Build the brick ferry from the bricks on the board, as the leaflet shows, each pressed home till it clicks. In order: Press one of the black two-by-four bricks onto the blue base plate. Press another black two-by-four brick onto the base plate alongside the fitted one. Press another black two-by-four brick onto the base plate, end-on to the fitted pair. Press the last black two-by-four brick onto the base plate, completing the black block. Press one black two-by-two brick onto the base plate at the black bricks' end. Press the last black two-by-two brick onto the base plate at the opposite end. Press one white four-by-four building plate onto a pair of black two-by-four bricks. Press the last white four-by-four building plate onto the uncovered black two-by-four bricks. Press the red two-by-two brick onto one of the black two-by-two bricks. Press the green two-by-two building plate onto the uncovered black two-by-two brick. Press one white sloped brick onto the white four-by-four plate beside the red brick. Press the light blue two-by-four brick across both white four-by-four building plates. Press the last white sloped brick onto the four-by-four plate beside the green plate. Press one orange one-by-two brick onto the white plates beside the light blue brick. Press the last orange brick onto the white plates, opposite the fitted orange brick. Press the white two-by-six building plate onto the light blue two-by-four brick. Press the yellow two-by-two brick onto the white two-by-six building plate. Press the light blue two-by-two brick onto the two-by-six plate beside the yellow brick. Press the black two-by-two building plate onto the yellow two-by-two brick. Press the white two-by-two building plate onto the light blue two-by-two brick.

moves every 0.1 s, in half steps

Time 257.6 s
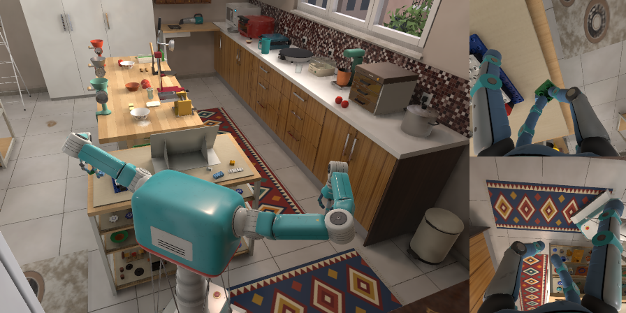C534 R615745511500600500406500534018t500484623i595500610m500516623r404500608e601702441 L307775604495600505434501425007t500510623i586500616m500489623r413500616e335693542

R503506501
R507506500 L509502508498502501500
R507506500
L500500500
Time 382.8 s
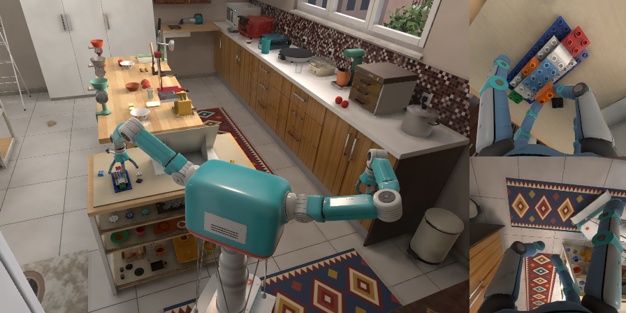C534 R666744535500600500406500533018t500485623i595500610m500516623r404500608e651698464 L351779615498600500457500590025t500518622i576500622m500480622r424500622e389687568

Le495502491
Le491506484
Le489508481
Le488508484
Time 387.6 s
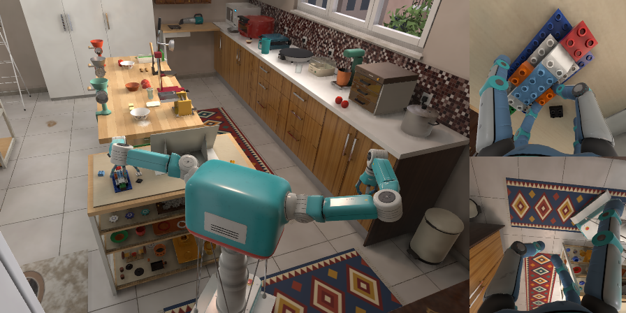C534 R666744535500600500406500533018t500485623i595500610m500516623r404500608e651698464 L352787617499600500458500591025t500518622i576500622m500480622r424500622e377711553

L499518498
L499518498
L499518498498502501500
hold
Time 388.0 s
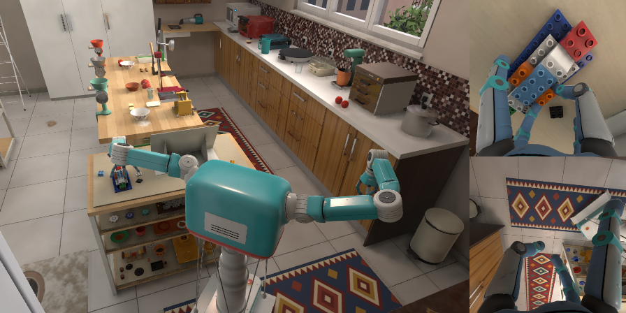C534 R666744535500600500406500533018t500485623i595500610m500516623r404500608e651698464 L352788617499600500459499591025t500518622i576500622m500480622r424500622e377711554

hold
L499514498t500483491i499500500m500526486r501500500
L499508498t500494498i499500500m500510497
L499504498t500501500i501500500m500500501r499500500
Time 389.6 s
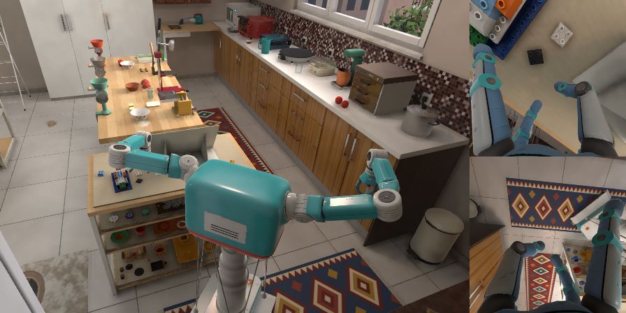C534 R666744535501600500406501533018t500485623i595500610m500516623r404500608e651698464 L388778616499600500461500592032t500523623i594500611m500477623r405500609e377709547

L607504509
L608502511500502500500e505494544
L607502512
L608502514r500500501
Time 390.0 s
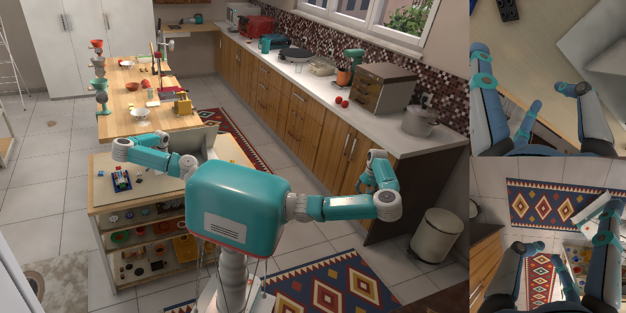C534 R666744535501600500406500533018t500485623i595500610m500516623r404500608e651698464 L412778618499600500462500592032t500523623i596500609m500477623r404500608e378706556

L607502517
L606502519502502499500r500500501
L606502519
L607502521
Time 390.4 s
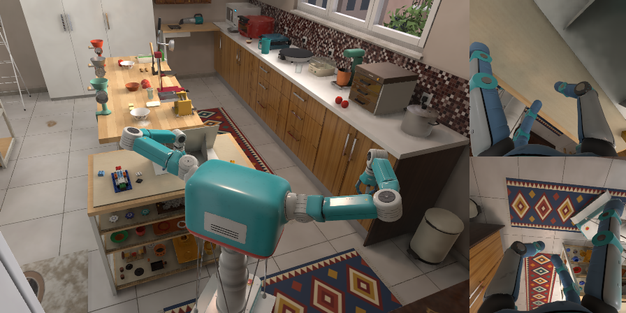C534 R666744535501600500406501533018t500485623i595500610m500516623r404500608e651698464 L435778622499600500463499593032t500523623i596500609m500477623r405500610e384701573

L606500524r499500499
L606500527501502497500
L606500527e573476585
L604502528500502500500e582476582
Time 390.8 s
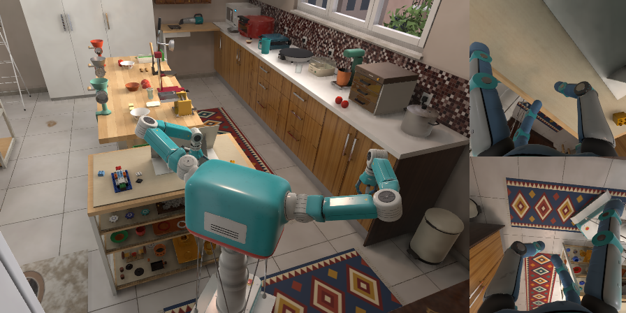C534 R666744535501600500406501533018t500485623i595500610m500516623r404500608e651698464 L458778627500600500464500593032t500523623i596500609m500477623r405500610e398697593

L603500530e588484576
L604502532502502499500e588490567
L602502533e590492559
L602500533501502497500e592496551
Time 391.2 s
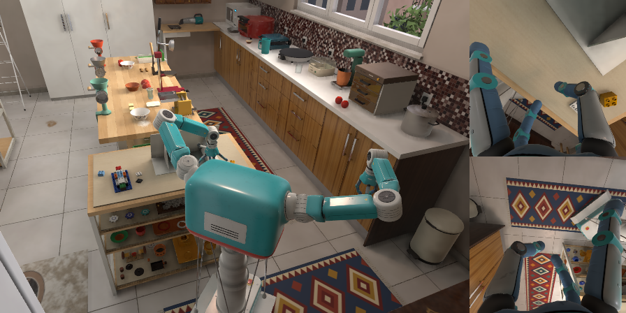C534 R666744535501600500406501533018t500485623i595500610m500516623r404500608e651698464 L480778634500600500465500594032t500523623i596500609m500477623r405500610e418694608

L603500535
L601500538
L599502539500502500500
L590502536
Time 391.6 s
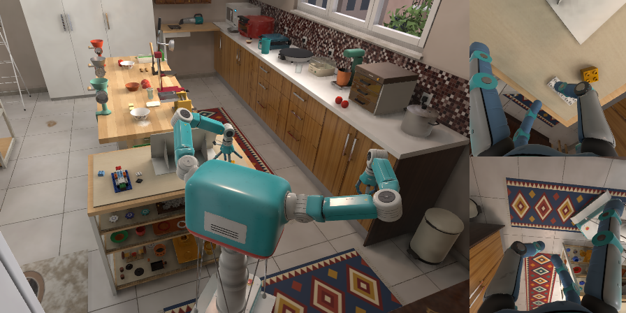C534 R666744535501600500406501533018t500485623i595500610m500516623r404500608e651698464 L503778643500600500466500594032t500523623i596500609m500477623r405500610e439696617

L576506532502502499500t500496500m500504500
L553538523m500505500
L531568514t500495500m500505500
L513554506t500495500m500505500
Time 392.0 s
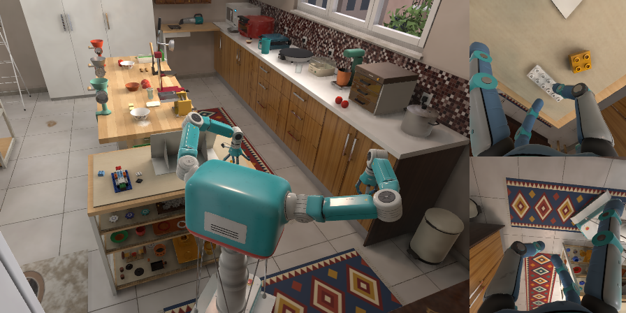C534 R666744535501600500406500533018t500485623i595500610m500516623r404500608e651698464 L513787647500600500467500594023t500518623i596500609m500482623r405500610e452703620

L504520502t500496500m500504500
Lt500494498i499500501m500510496r499500499
Lt500499500i501500500m500502500
Lt500495498i499500501m500508496
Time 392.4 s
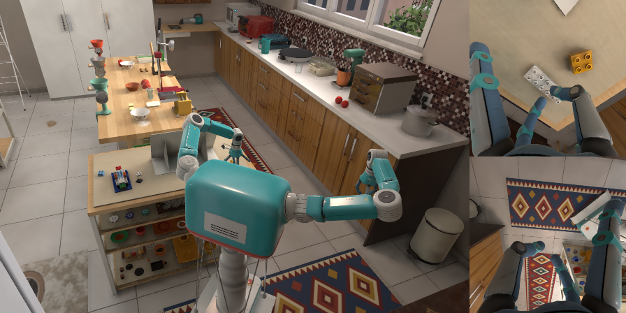C534 R666744535501600500406500533018t500485623i595500610m500516623r404500608e651698464 L513788647500600500467500594012t500514622i597500608m500488622r406500610e453704621

Lt500502501i501500500m500498501r498500498
R499502498 L501506497t500501501m500497501
L502514496500502500500r497500497
L504524495i501500499
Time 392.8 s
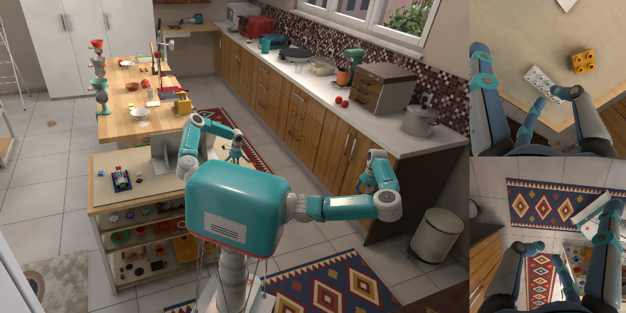C534 R666744535500600500406500533018t500485623i595500610m500516623r404500608e651698465 L514790647500600500467500595015t500514623i596500609m500486622r406500610e454705621

L506530494
L504528495500502500500
L501520497r498500498
L499512498
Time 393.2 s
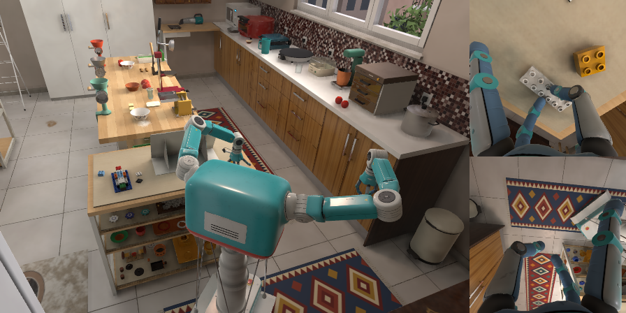C534 R666744535500600500406500533018t500485623i595500610m500516623r404500608e651698465 L514795646500600500468500595015t500514623i596500608m500486623r406500610e455708622

hold
hold
Lt500496500m500503500
Lt500495500m500504500
Lt500495500
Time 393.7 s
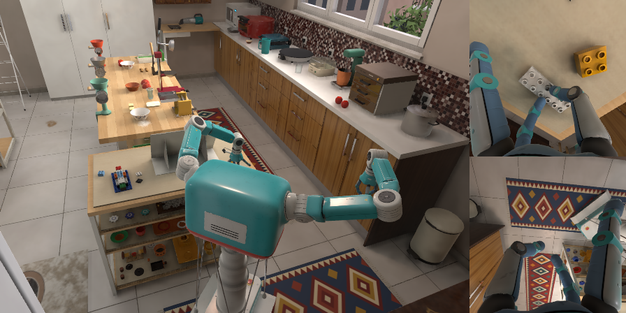C534 R666744535500600500406500533018t500485623i595500610m500516623r404500608e651698465 L514795646500600500468500595011t500512623i596500608m500487623r406500611e455708622

Lt500498499m500501499
Lt500495497i497500502m500507497r499500499
Lt500495497i495500504m500508496r501500501
Li495500504m500506497r503500502
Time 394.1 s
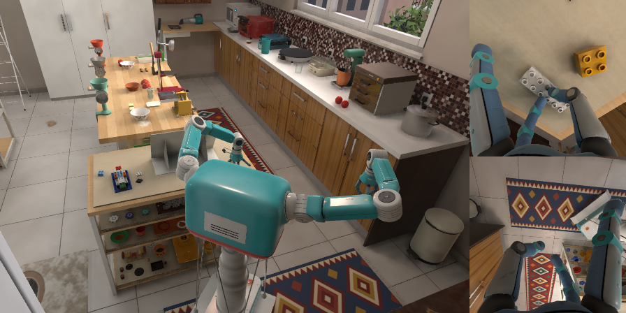C534 R666744535500600500406500533018t500485623i595500610m500516623r404500608e651698465 L514795646500600500468500595008t500510623i593500611m500488623r407500612e455708622

Lt500497499i496500503m500505498
Li496500503
Li496500503r503500502
Lr504500503
Li497500502
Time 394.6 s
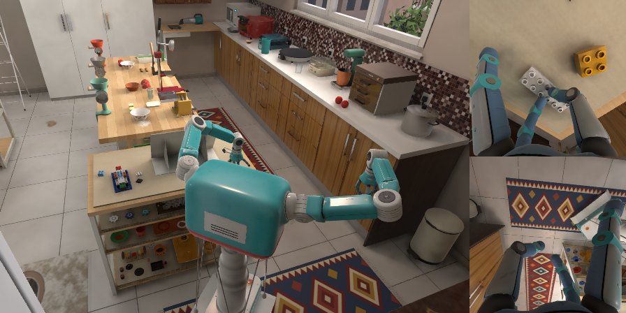C534 R666744535500600500406500533018t500485623i595500610m500516623r404500608e651698465 L514795646500600500468500595008t500509623i588500615m500488623r411500614e455708622

L499496498
L499488498
L491476496
L481464490
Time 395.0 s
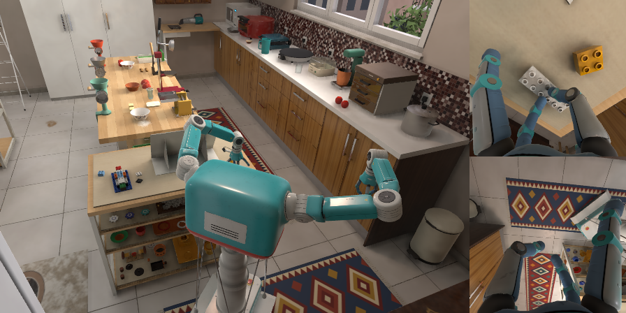C534 R666744535500600500406500533018t500485623i595500610m500516623r404500608e651698465 L514792646500600500468500595008t500510623i587500616m500488623r414500616e454706621

L462448483500504500500
L444436475500508500500e438446481
L429432470500514500500
L420430466500520500500
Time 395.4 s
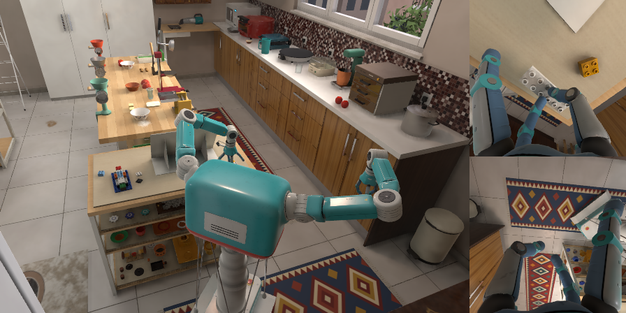C534 R666744535500600500406500533018t500485623i595500610m500516623r404500608e651698464 L503779641500600500474500597008t500510623i587500616m500488623r414500616e441696617

L415432466498522501500
L415432466499522503500
L416432468501522502500t500496498i499500501m500506497
L417432469500522500500i498500501m500507497r502500501
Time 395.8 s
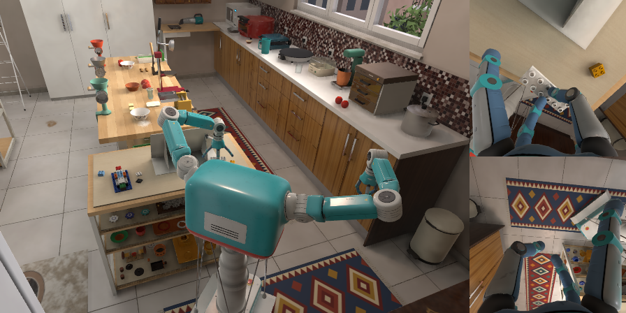C534 R666744535500600500406500533018t500485623i595500610m500516623r404500608e651698465 L484764635500600501490499600008t500510623i586500616m500488623r414500616e420690608

L416432470498522501500t500495497i497500502m500508496
L416432470498522501500t500494497i496500503r503500502
L416432470498522501500i496500502m500508496r504500502
L414436471498522501500i496500502r504500502
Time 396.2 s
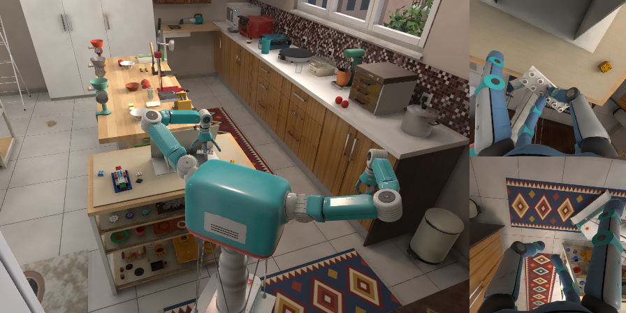C534 R666744535500600500406500533018t500485623i595500610m500516623r404500608e651698465 L466749629500600501507499600008t500510623i583500618m500488623r417500618e403689594

L414452476500522500500i497500502
L414472476500520500500
L414488476498520501500t500495498m500507497r501500501
L415498478498522501500t500497499i501500499m500505498r499500499
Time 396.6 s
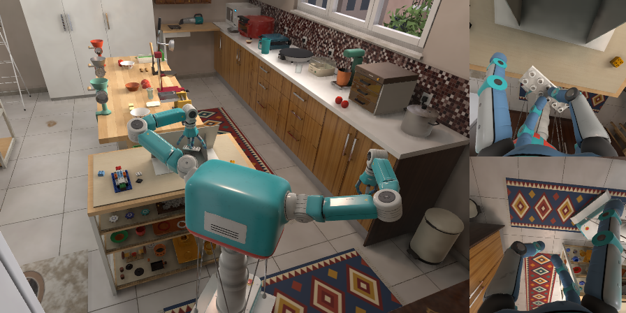C534 R666744535500600500406500533018t500485623i595500610m500516623r404500608e651698465 L447741624501600501523499597008t500509623i580500620m500488623r419500619e390695580

L415502480500522500500t500497498i503500498r497500498
L415502480500522500500t500496498i504500497r496500498
L413502481499522503500i504500497r496500498e470542444
L413502481499522503500
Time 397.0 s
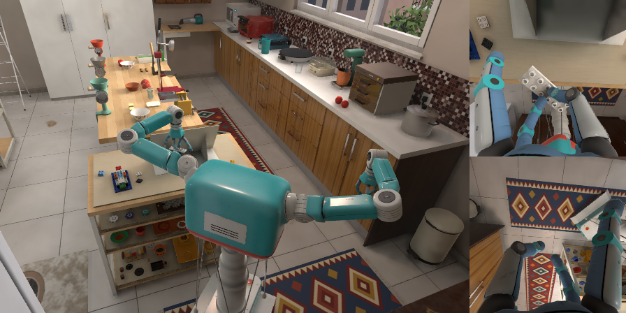C534 R666744535500600500406500533018t500485623i595500610m500516623r404500608e651698465 L429741620501600501539499592007t500509623i583500618m500488623r416500617e381703567

L414502483500522500500
L412504484500522500500
L415504485500522500500e490506448
L414502487500522500500i501500500m500506497r499500499e495490447
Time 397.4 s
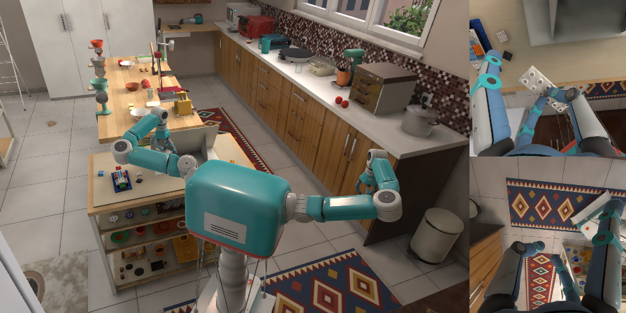C534 R666744535500600500406500533018t500485623i595500610m500516623r404500608e651698465 L412741617501600501552498586007t500509623i585500616m500488623r415500617e378709555

L414500487500522500500e499482454
L412504488500522500500e502476455
L412512491500522500500e503478461
L412522491500522500500
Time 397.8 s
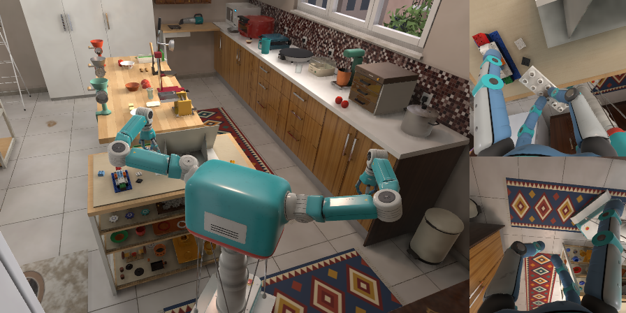C534 R666744535501600500406500533018t500485623i595500610m500516623r404500608e651698465 L391742615502600501566498575007t500509623i586500616m500488623r414500616e378705545

L413542493500524500500
L413562493501524502500
L411570494501522502500e498512492
L411568494500522500500e497516502
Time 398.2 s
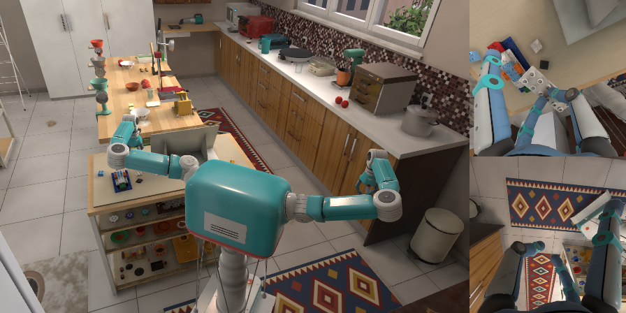C534 R666744535500600500406500533018t500485623i595500610m500516623r404500608e651698464 L372753614502600501578498563007t500509623i586500616m500488623r414500616e378706542

L411568498500522500500
L414568499500522500500
L421568500500524500500
L433566500501522502500
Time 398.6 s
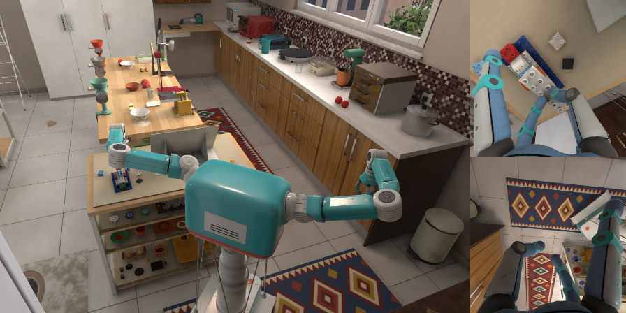C534 R666744535500600500406500533018t500485623i595500610m500516623r404500608e651698464 L353768614503600500587498549007t500509623i586500616m500488623r414500616e377708547

L452556500501516502500t500495497i499500501m500507496r501500501e499512526
L469544499501512502500i497500502m500508496r502500502e498514520
L487530501r503500502
L497520499t500496498i499500501m500506497r502500501
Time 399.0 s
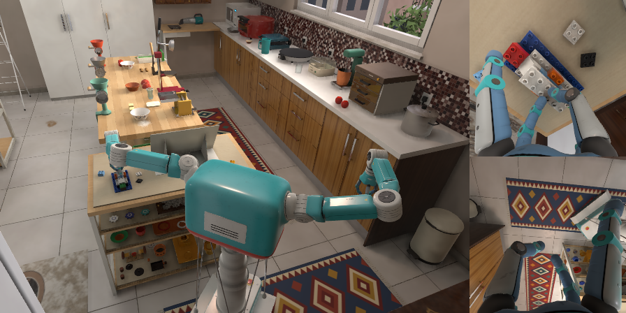C534 R666744535501600500406500533018t500485623i595500610m500516623r404500608e651698464 L346777614502600501591498541007t500509623i584500618m500488623r416500617e377710551

Li501500499r500500499
L500504500r498500499
Li502500499
hold
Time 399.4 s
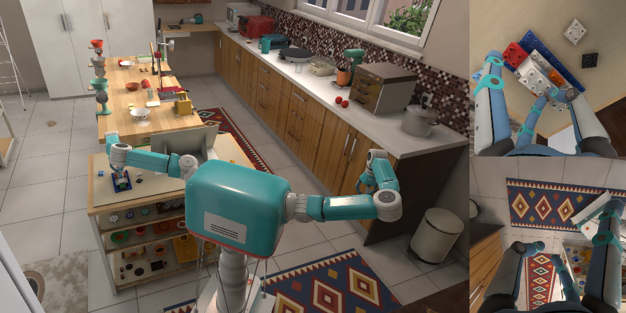C534 R666744535501600500406500533018t500485623i595500610m500516623r404500608e651698464 L346779614502600501591498541008t500509623i585500617m500488623r415500617e377710551

hold
L498502497501500497500i502500498r499500499
L497504495502500496500i504500497
L497510495i503500498
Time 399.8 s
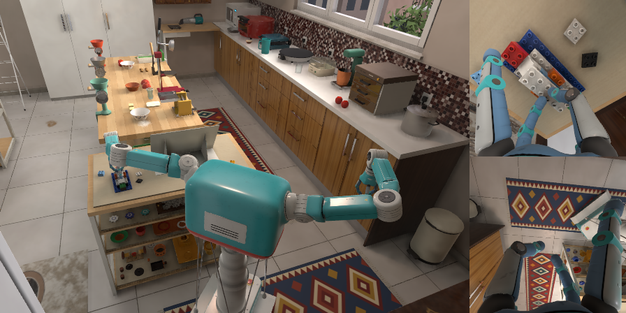C534 R666744535501600500406500533018t500485623i595500610m500516623r404500608e651698464 L345779614503600502591497541008t500509623i588500615m500488623r414500616e377710551

L499514498i499500500
L500512500i499500500
L500508500
Li499500501
